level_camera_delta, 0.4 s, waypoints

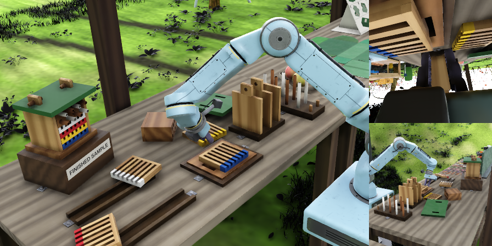R 24 699 1188, 40 83 39, -71 1 70, 21. Base. Camera 771, -4 47 88, 100 8 0

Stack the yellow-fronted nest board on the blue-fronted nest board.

R458503657490508512501 B500500500
